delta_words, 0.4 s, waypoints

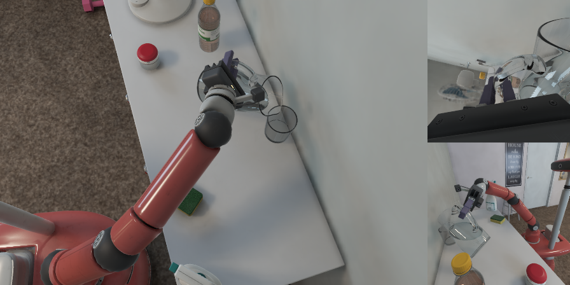R 50 782 508, 20 28 94, 52 78 -34, 15. Camera 996, 1 94 35, 100 -1 0

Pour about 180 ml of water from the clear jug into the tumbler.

R right 6 up 3 near 5 tipaway 3 tipleft 4 close 15
